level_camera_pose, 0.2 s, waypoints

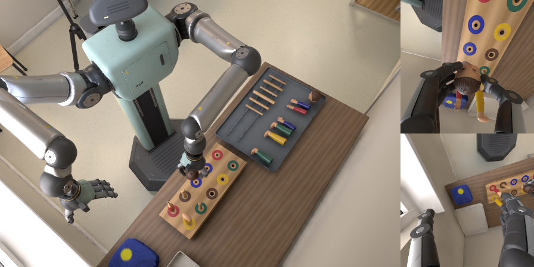R -404 992 249, 0 100 0, 77 0 64, 126, tips 0 -75 145, 23 74 147, 0 74 147, -23 74 147. L -110 1251 439, -12 99 -9, 88 6 -48, 47, tips 0 34 145, 23 -18 147, 0 -31 147, -23 -26 147. Base. Camera 1454, -6 90 44, 100 6 0
R399748312500600500577500564126t500500500i500500500m500500500r500500500 L473813360488599491588506452047t500500500i500500500m500500500r500500500 B500500500

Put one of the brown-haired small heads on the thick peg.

L465813352487599491583506445033t500485497i500507498m500507499r500510498
